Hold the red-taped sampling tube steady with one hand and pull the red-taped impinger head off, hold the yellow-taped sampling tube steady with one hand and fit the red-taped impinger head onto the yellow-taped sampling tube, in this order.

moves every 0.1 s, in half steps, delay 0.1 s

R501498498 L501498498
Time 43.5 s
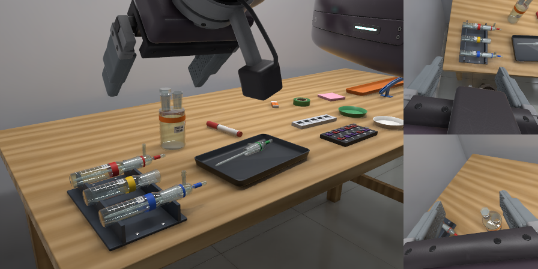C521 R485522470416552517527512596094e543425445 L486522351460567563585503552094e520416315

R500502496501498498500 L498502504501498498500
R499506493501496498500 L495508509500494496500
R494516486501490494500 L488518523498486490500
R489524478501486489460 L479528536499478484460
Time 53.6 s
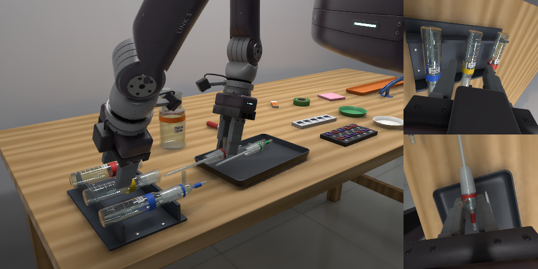C521 R514584440484595472444514581023e528460452 L461573394471587541450450571048e519473346

R501496498 L498510504
R500494500e503498495 L494522511
R500492500 L488538519
R501492498501498498500 L485550524
R500490500 L486548522
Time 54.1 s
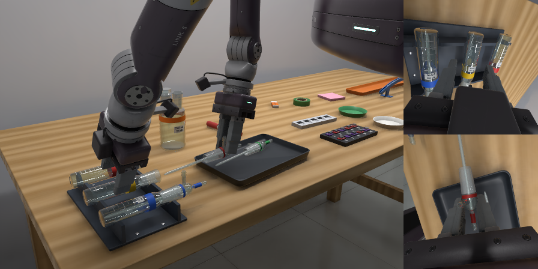C521 R514583440484595473444514581023e528459451 L459578396472587541450450571048e516478348

R500492500 L489540517
L492526512501498503500
R502496496 L497514505501498503460
R498496495 L499504502502500501460
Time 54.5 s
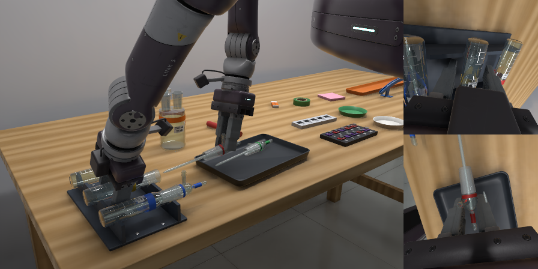C521 R513582441485595473443514581023e527458451 L456587401471587540449450571048e513487351

R495498493 L501500498500500500468
R489500487
R480500483
R472500476
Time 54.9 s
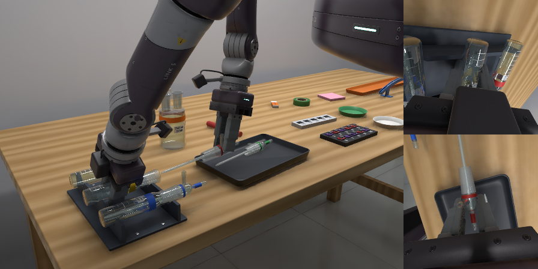C521 R512582439485595473443514581023e526458450 L456588401471587540449450570029e513488352

R465502473
R458502467
R452504462 L503500499
R450506463497500505500
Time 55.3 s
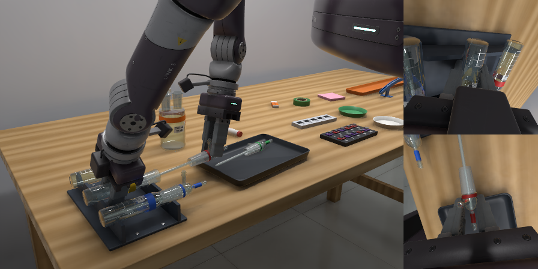C521 R504583434485595473443514581023e520459444 L456588401471587540449450570029e513488352

R451508464494500508500
R457508469493500510500
R466506474495500509500
R478502482496500507500
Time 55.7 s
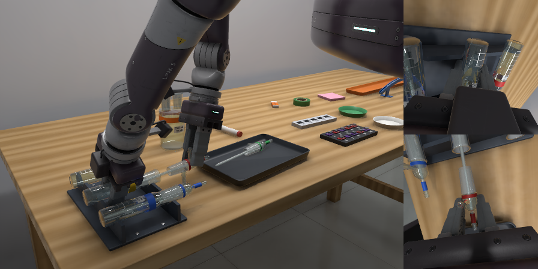C521 R494585426482594470442514580023e515462438 L456588401471587540449450570029e513488352

R488500489
R494500495
R499498497499500502500
hold
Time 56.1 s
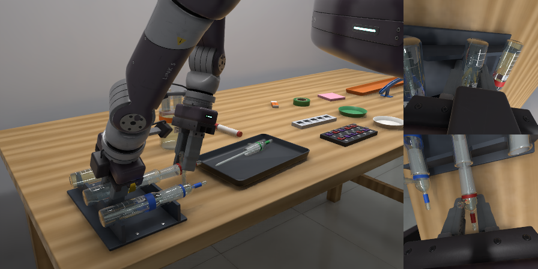C521 R490586424479593469442514580023e514464436 L456588401471587540449450570029e513488352

hold
R500500496
R495500493
R489498487499498502500
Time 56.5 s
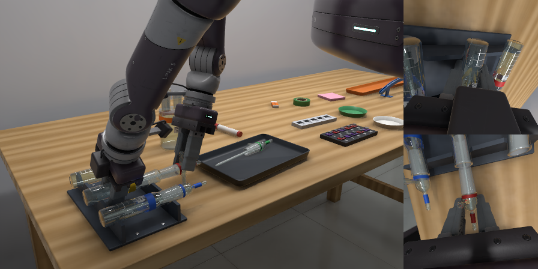C521 R490586424479592468442514580023e514464436 L456588401471587540449450570029e513488352

R483498485
R478498482
R475498478
R477498479
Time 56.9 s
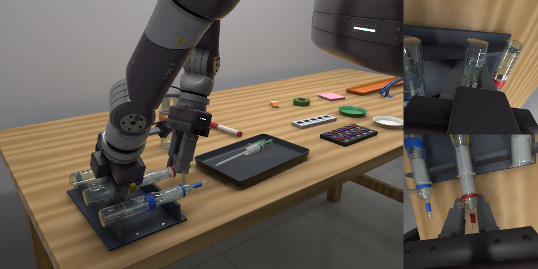C521 R486586421478592468441514580023e512465434 L456588401471587540449450570029e513488352

R480498483
R487498486
R490498488 L504500500
R490498488 L508500502
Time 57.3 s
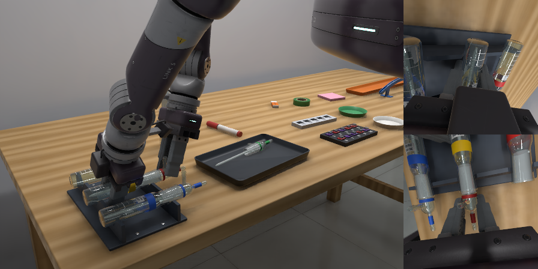C521 R482586418478592468442514580023e509465431 L456588401471587540449450571029e513488352

R490500488 L512500506
R489500487497500501500 L516502508
R487498486 L518502509
hold
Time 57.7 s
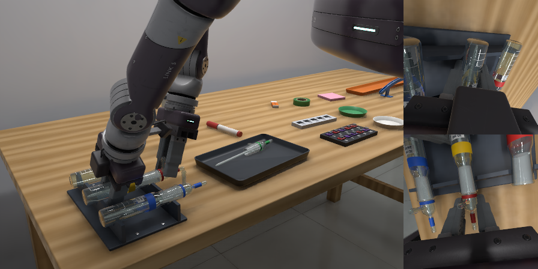C521 R481586417479593469442514580023e508464430 L456588401470587540450450571029e513488352

R487500486
hold
hold
R489498490 L515502506
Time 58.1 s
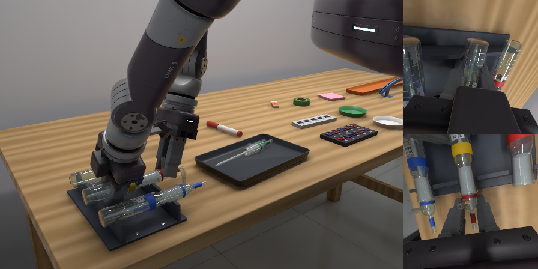C521 R481586417480593469442514580023e508464430 L456588401470587540450450571029e513488352

R491498491 L513502505
R497498494 L508502502
R500500496 L505502498
R501500498 L504502497
R503500499
L502500496
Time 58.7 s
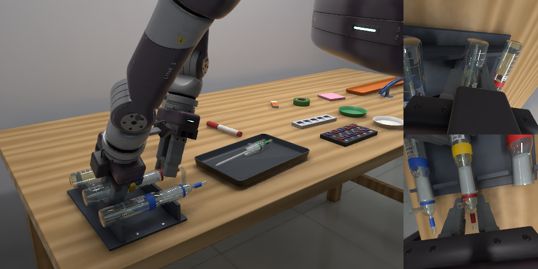C521 R481586417479592468442514580023e508465431 L456588401470587540449450570029e513488352

hold
hold
R504500500500500500527
hold
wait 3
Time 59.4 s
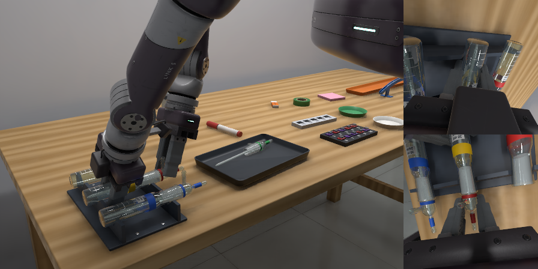C521 R481586417478592468442514580028e508465431 L456588401470587540449450570029e513488352

hold
R502498496
hold
R501494498 L502498496500500500519
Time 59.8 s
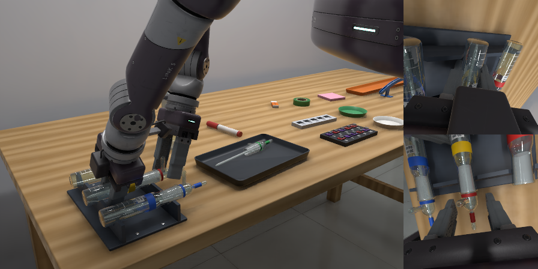C521 R482586417478592468442515580050e509465431 L456588401471587540449450570029e513488352

R500486500 L505490494
R501468503 L509472487
R501446507 L515452476
R503430511 L516438465
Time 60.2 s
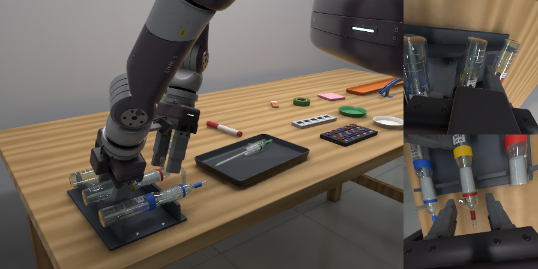C521 R481581418478592468442514580050e509462431 L457584399470587540449450570048e514485351

R506420514 L513428457
R510420516 L510430455
R510430516 L507440461
R507448513500500500540 L503454468501502498540
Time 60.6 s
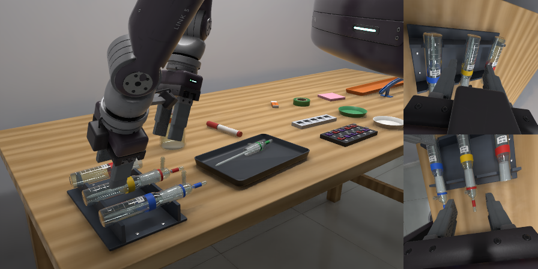C521 R482565421478592468442514580050e512447433 L459570391470586540449450570048e518472344

R505466507500500500540 L503470477499502497540
R504480505501498498536e503488499 L503484486498500499540e495476497
L503492495500500500517
R503496499500500500500
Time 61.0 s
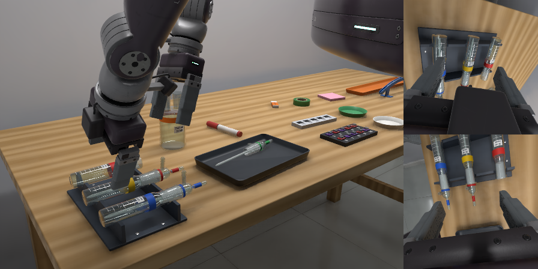C521 R483559423478592468441514580094e515439434 L460564387471587541449450570094e519465341

hold
hold
hold
hold
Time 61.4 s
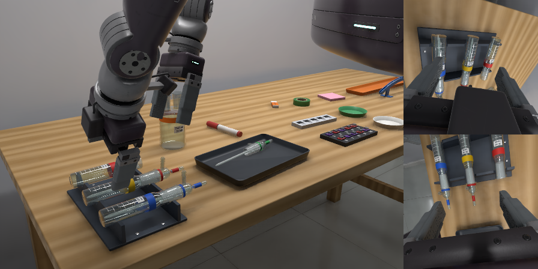C521 R483559423478592468441514580094e515439433 L460564387471587541450450570094e519465341

hold
hold
hold
hold
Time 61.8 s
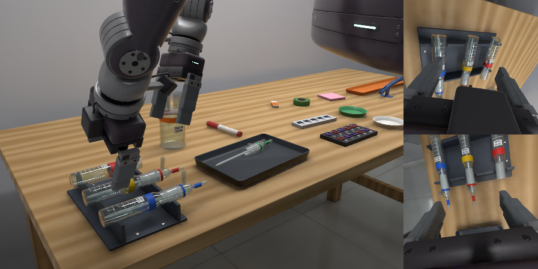C521 R483559423478592468441514580094e515439433 L460564387471587541450450570094e519465341

hold
hold
hold
hold
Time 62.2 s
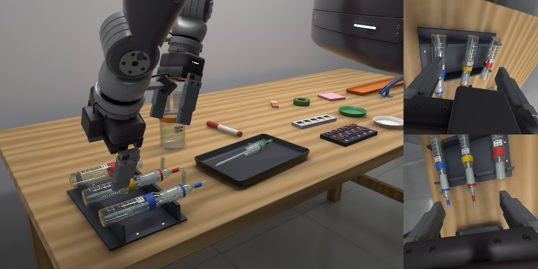C521 R483559423478592468441514580094e515439433 L460564387471587541450450570094e519465341

done
